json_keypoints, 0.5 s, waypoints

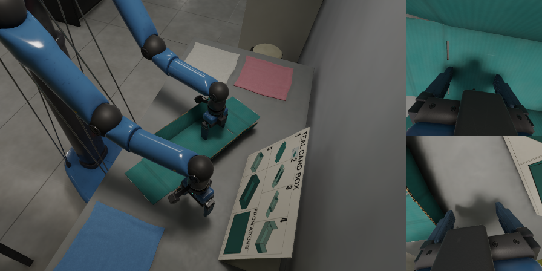R 629 -292 51, 0 0 -100, 90 -45 0, 94. L 581 51 15, 1 0 -100, -47 -88 0, 94. Base. Camera 721 -658 934, -15 58 -80, 94 33 6
{"right": {"points": [628.3, -292.4, 171.3, 577.6, -267.0, 51.2, 679.7, -317.8, 51.4]}, "left": {"points": [579.7, 51.6, 134.7, 554.2, 1.0, 14.7, 607.7, 101.2, 14.8]}, "base": [0.0, 0.0, 0.000]}

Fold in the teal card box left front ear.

{"right": {"points": [586.4, -261.7, 164.3, 534.9, -236.1, 44.5, 636.9, -286.9, 44.0]}, "left": {"points": [575.5, 52.7, 110.5, 547.8, 3.0, -9.5, 602.9, 102.7, -9.5]}, "base": [-0.1, 0.1, 0.000]}
